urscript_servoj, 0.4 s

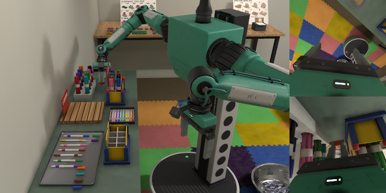R joints 74 97 -107 102 -39 47 -96, 414 -504 81, 29 64 -71, -91 42 0, 17. L joints 131 88 -118 113 96 -102 25, 436 515 312, 0 0 -100, 0 -100 0, 110. Torso joints 642. Base. Camera 880 1067 850, -39 -79 -48, -90 44 0
servoj([1.2949, 1.6883, -1.8751, 1.7716, -0.6794, 0.8154, -1.6773]) # right
rq_move(216) # right
servoj([2.2951, 1.5422, -2.0582, 1.9688, 1.6834, -1.7803, 0.4329]) # left
rq_move(0) # left
set_torso([0.642])
set_base([0.000, 0.000, 0.0000])

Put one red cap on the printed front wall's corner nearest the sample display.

servoj([1.3106, 1.6795, -1.9080, 1.7618, -0.6691, 0.8058, -1.6956]) # right
rq_move(255) # right
servoj([2.3017, 1.5461, -2.0821, 1.9738, 1.6746, -1.7653, 0.4325]) # left
set_torso([0.657])
set_base([0.000, 0.000, 0.0002])
